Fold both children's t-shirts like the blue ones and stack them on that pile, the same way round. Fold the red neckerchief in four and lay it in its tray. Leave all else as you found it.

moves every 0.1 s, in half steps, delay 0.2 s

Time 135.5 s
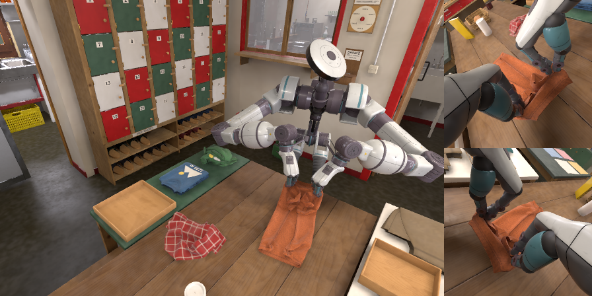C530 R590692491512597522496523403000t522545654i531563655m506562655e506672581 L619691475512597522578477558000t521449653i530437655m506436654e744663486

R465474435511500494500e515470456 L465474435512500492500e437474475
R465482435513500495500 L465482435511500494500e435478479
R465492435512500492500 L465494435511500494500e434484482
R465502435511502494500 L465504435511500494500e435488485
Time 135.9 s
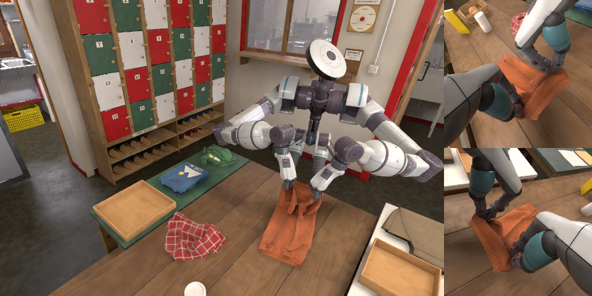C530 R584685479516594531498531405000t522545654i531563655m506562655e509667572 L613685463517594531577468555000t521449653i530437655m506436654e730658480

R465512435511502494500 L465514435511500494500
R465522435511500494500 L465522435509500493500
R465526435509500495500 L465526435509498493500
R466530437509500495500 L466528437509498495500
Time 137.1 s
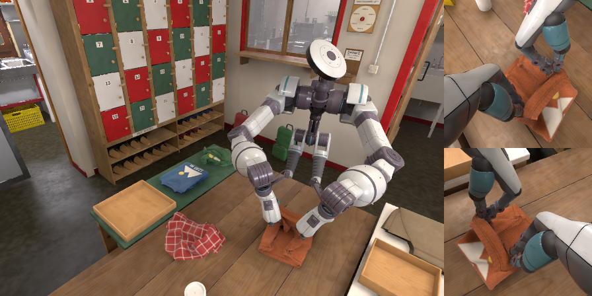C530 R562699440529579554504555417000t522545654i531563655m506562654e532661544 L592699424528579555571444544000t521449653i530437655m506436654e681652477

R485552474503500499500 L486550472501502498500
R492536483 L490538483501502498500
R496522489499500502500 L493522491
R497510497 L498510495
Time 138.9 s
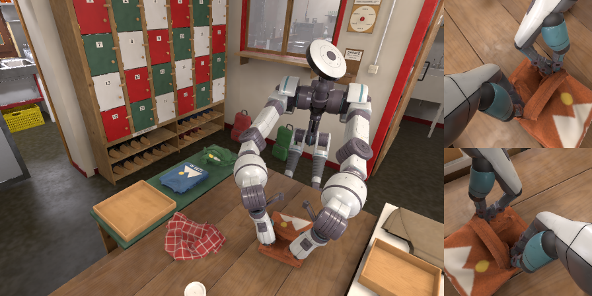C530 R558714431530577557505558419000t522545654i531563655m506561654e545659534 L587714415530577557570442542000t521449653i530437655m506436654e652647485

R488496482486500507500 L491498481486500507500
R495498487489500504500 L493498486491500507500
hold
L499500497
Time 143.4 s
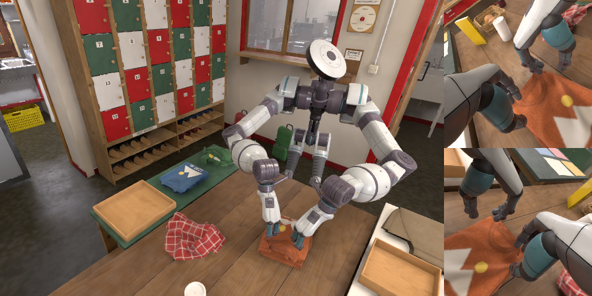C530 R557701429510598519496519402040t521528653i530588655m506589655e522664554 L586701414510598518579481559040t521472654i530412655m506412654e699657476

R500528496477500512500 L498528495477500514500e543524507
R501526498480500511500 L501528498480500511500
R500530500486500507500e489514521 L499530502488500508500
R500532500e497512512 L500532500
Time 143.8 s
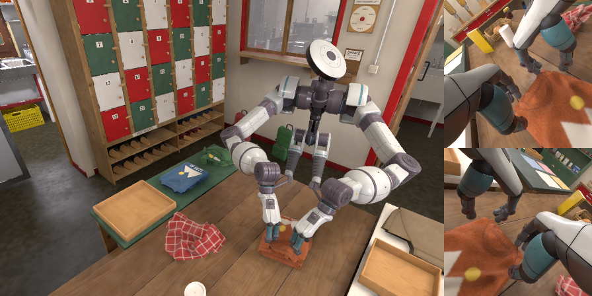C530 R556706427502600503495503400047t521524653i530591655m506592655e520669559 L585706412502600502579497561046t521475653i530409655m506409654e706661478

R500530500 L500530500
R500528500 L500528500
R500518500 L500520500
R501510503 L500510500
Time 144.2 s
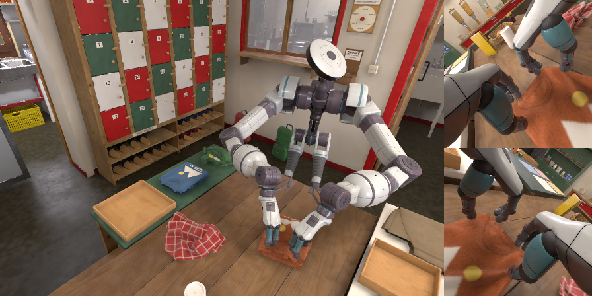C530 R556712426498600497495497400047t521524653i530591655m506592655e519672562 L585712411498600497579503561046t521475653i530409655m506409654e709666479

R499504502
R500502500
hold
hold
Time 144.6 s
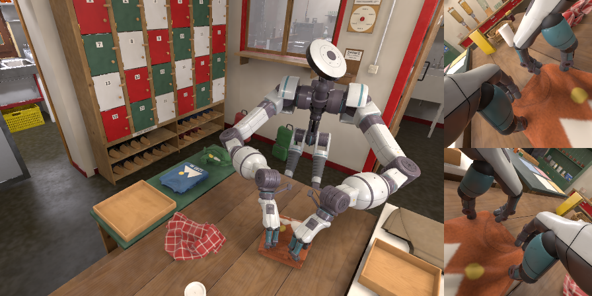C530 R556715426499600497495497400047t521524653i530591655m506592655e519674563 L585715411498600497579503561046t521475653i530409655m506409654e709667480

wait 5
R500506500 L501504498
R501516498 L499514497
R501524498 L498522499
R502524496 L498526499
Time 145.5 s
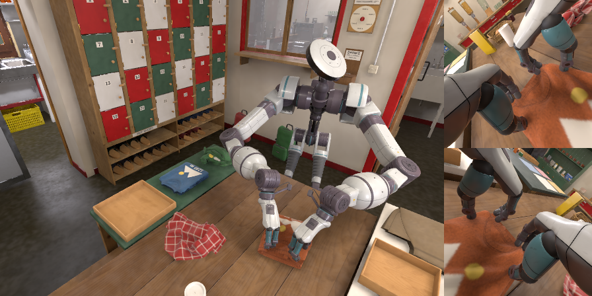C530 R556715426499600497495497400047t521524653i530591655m506592655e519674562 L585715411498600497579503561046t521475653i530409655m506409654e709667480

R501520498 L501522498
R501514498 L501516498
R500510500 L501510498t500501500
hold
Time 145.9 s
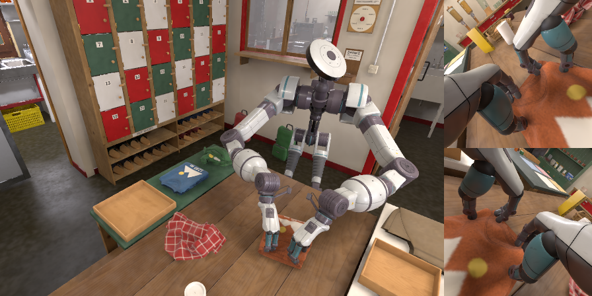C530 R557720426499600497495497400047t521524653i530591655m506592655e520676562 L584720411498600497579503561046t521475653i530409655m506409654e708669480

hold
R498510499t501500500 Li500499500
hold
Rt502500500 L498510499
Lt500502500
hold
L501510498
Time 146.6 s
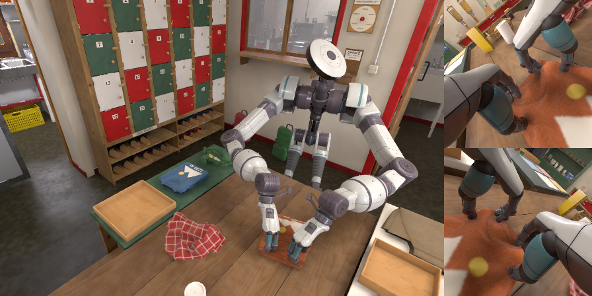C530 R557720426499600497495497400047t521524653i530592655m506592655e521676562 L584720411498600497579503561047t521475653i530408655m506409654e707669480

hold
Ri500501500
Rt501502501i500496500m500496500 Lt500498500i500503500m500502500
Rt500504501i500494500m500494500 Lt500496500i500505500m500505500
R500510500 L500510500i500505500
Rt500506500i500494500m500494500 Lt500496500i500506500m500505500
Rt501507500i500494500m500494500 Lt500496500i500506500m500505500
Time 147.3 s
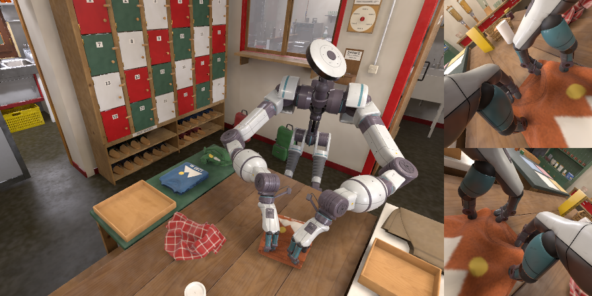C530 R557720426499600497495497400044t521525654i530589655m506589655e521676562 L584720411499600497579503561044t521475653i530410655m506410654e707669480

Rt501507500i500494500m500494500 Lt501496500i500506500m500505500
Rt501507499i500493499m500494499 Lt501495500i500506500m500505500
Rt501502499i500493499m500494499 Li500506500m500505500
Ri500494499m500494499 L499512497t501495500i500506500m500505500
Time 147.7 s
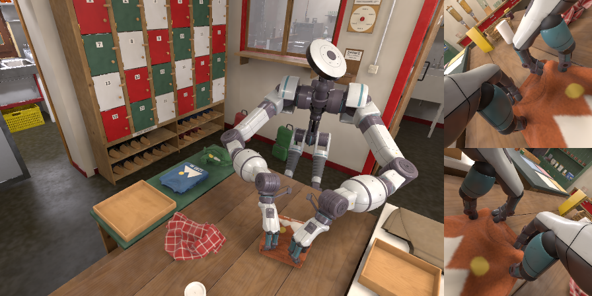C530 R557720426499600497495497400033t520528654i530582655m506581655e521676562 L585720411499600497579503561036t521473653i530417655m506417654e708670480

Ri500495500m500495500 Lt501494500i500507500m500505500
Ri500496500m500496500 L499510497t500498500i500507499m500505500
Ri500495500m500496500 Li500508499m500505500
Ri500494500m500495500 Li500507500m500505500
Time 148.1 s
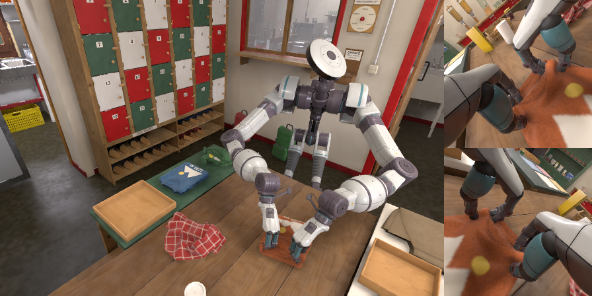C530 R557720426499600497495497400026t520529653i530576654m506575654e521676562 L585720411499600497579503561028t521471654i530423655m506422654e707670480

Ri500494500m500495500 Li500506500m500505500
Ri500494500m500495500 Li500507500m500505500
R498512499i500493499m500495500 Li500508499m500506500
Ri500492499m500495500 Li500508499m500506500
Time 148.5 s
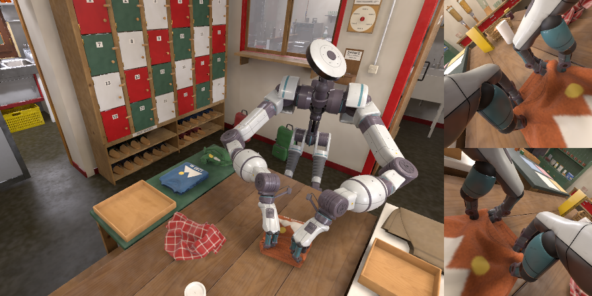C530 R557720426499600497495497400021t520529653i530571655m506570655e521676562 L584720411499600497579503561023t521472654i530430656m506428655e707669480

Ri499492499m500494500 Li500507498m500506499
Rt501504500m500497499 Lm500506500
Rt501512498i499493497m500497498 Lt501491499i499504499m500502499
Rt502521496i499488495m500495497 Lt502483497i499506498m500503498
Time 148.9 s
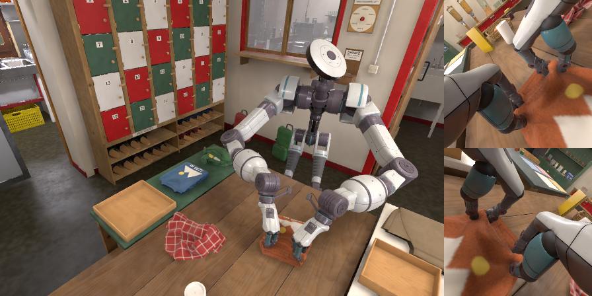C530 R557720426499600497495497400016t520529653i530566656m506565655e521676562 L584720411498600497579503561016t521472654i530438655m506434655e707670480

Rt503527493i499485493m501492496 Lt502475495i499510496m501505497
Rt503523494 L501510498t502475494i499513495m501506497
Lm501506497
L503510499t502480494m500506498
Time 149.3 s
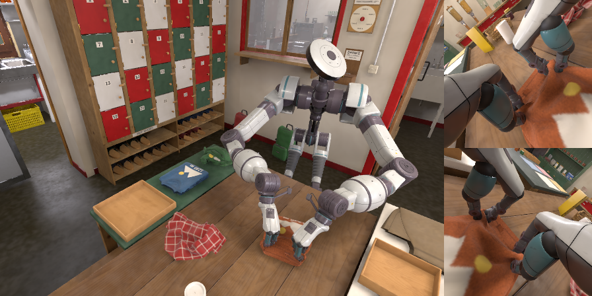C530 R557720426499600497495497400006t521535652i529562654m506562653e521676562 L584720411498600497579503561005t521465653i530442654m506437654e707670480

R497510501t503521494i500485494m500494497 Lm500506498
Lm500506498
Rm500493497 L501512498t502480494m500506497
R497512501t503521494 L503512499
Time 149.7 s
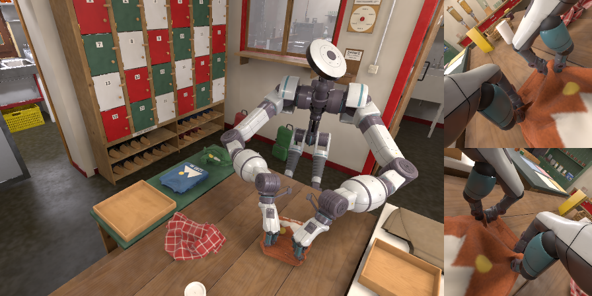C530 R557720426499600497495497400005t521537652i529563654m507561653e521676562 L584720411498600497579503561000t521460653i529440654m506440654e708670480

Ri500484493 L503510499m501506497
Rt503522494
R497512501m500493497 L503512499
hold
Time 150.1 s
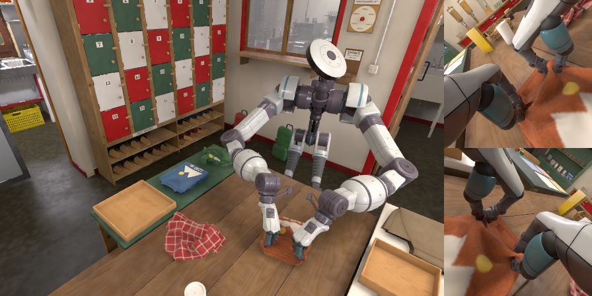C530 R557720426499600497495497400004t521537652i529562655m506561654e521676563 L585720412498600497579503561000t521460653i529440654m506440654e708670481

L502510501
R498512504t503522494
L503512499
hold
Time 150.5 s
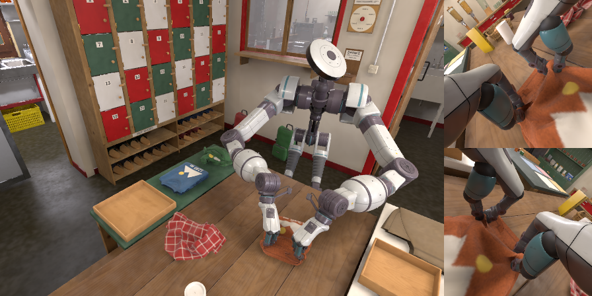C530 R557720426499600497495497400004t520537653i528562655m505560654e521676563 L585720412498600497579503561000t521460653i529440654m506440654e708670481

Rt503522494
hold
L503510499
hold
Rt503522493 L503512499
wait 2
R497508501 L503508499
R498502504i500483493 L504502502
R498492506 L506490502
R499480506 L506478502
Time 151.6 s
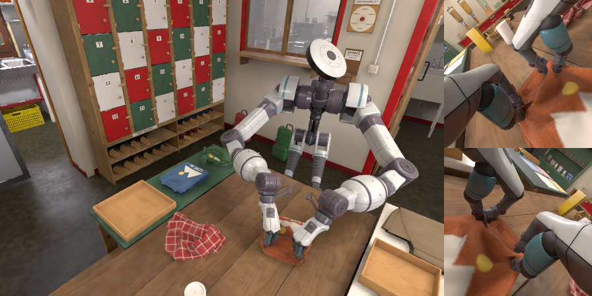C530 R557720427499600497495497400004t520538653i528563655m505561654e520676563 L585720412498600497579503561000t521460653i529440654m506440654e708670481

R501466507 L507466505
R501458509 L508460506m500506497
R498456510 L507456505
R501458509 L507458505
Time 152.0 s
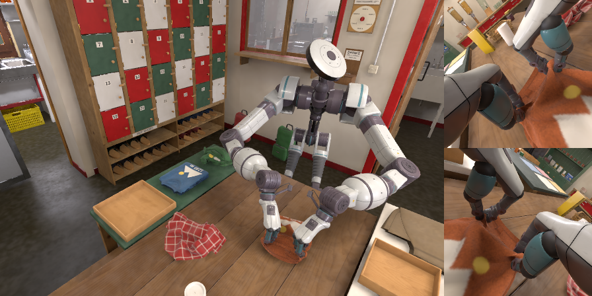C530 R558716428499600497495497400004t520538653i527563655m505560654e519675563 L585717413498600497579503561000t521459653i529440654m506441653e710669480

R499464508 L507462505t502480494
R499470506 L507468505
R499478506 L506476502
R498486504 L504486500
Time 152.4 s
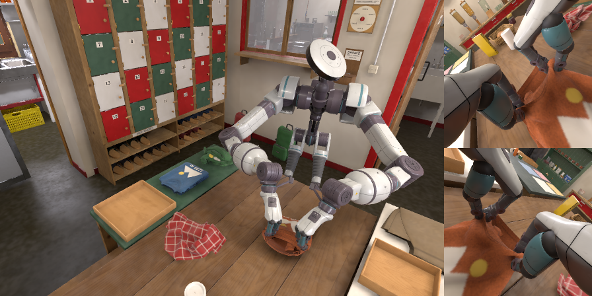C530 R558708429499600497495496400004t520538653i527563655m505560654e518672564 L586708414498600497579504561000t521459653i529440654m506442653e712666479

R497492501 L503494499
hold
hold
hold
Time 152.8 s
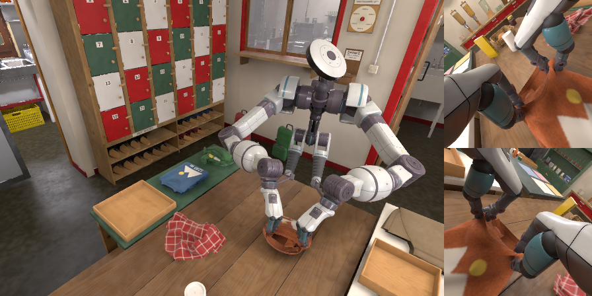C530 R558704430499600497495497400004t520538653i527563655m505560654e517671563 L587705415498600497579503561000t521459653i529439654m506442653e712664479

hold
hold
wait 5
R498494504 L503494503
R501486507e492488503 L506486507e509488495
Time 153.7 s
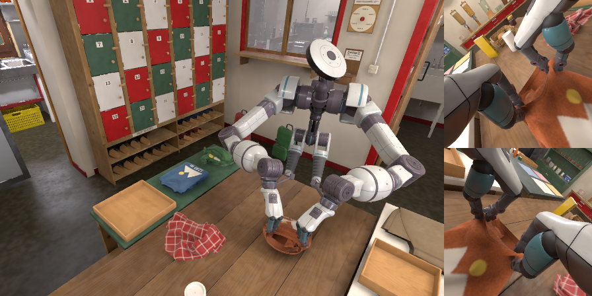C530 R559704430499600497495497400004t520538653i527563655m505560654e517671563 L587704415498600497579503561000t521459653i529439654m506442653e712664479

R504472515 L510472513
R508458521 L513460521
R512450527 L515448526
R515444530 L516442529
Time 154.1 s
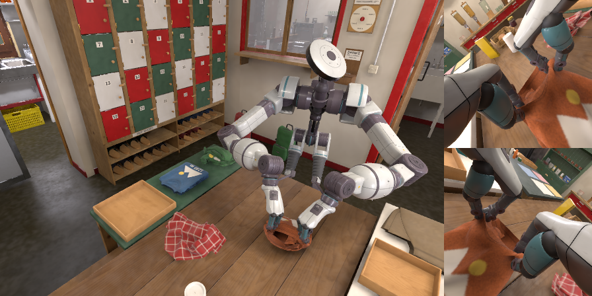C530 R560700432499600497495497400004t520538653i527563655m505560654e516670564 L588701417498600497579503561000t521459653i529439654m506442653e714663478

R516440533 L517440531
R516440533 L516442533
R517442531e486472503 L519442532e521470496
R516442533 L518442534
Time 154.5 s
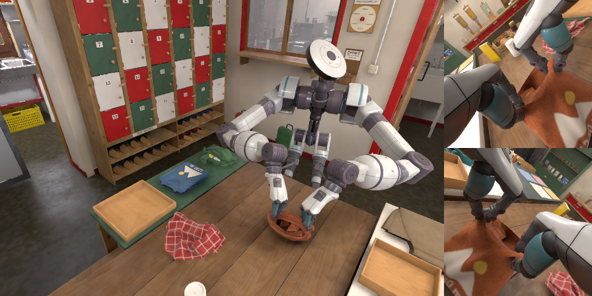C530 R563690438499600496495496400004t520538653i527563655m505560654e513666565 L591691423498600497579504561000t521459653i529439654m506442653e718659478

R518440534 L518440534
R517442536 L520442535
R517444536 L520442535
R517444536 L520442535
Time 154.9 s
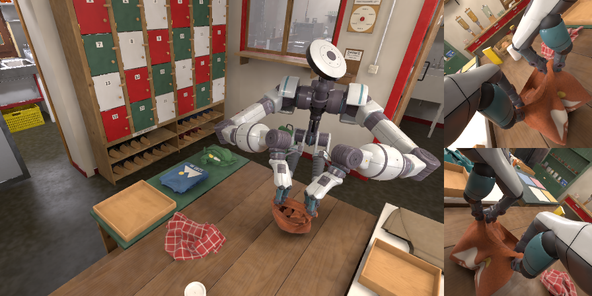C530 R567677445499600496495496400004t520538653i527563655m505560654e511662566 L595677431498600497579504561000t521459653i529440654m506442653e723654477

R519444537 L520444535e514470497
R517444536 L520444535501500498500e516468498
R514448532 L519448532e512474498
R514456528 L516456529e512478498
